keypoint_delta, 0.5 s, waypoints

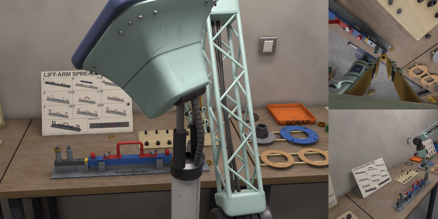R 132 714 1342, 21 93 -31, 82 0 57, 25. Base. Camera 869, 0 42 91, 100 0 0

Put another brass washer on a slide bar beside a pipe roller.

R511520484521498512480498483 B500500500
